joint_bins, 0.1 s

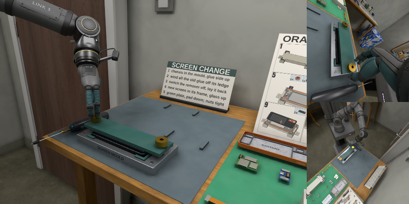R joints -77 53 -73 105 18 75 108, 405 46 71, 0 0 -100, -36 -93 0, 39, tips 14 13 104, 19 65 107, 5 64 106. Torso joints 514. Base. Camera 240 -469 286, 52 78 -34, 83 -55 2

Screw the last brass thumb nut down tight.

128 128 128 128 128 128 128 126 128 128 128 129 127 128 128 128 128 128 128 128 128
